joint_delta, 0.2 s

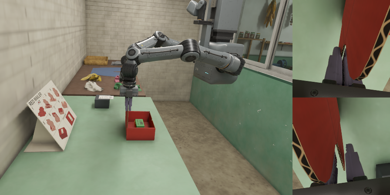R joints 110 -3 -128 56 -68 37 -111, 613 -50 213, -1 0 -100, 99 -16 -1, 19. L joints 107 12 -134 47 -71 40 -154, 662 246 214, 0 0 -100, -99 16 0, 7. Torso joints 733. Base. Camera 896 1274 643, -29 -90 -32, -96 28 7

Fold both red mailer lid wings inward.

R500500500500500500500481 L500500500500500500500494
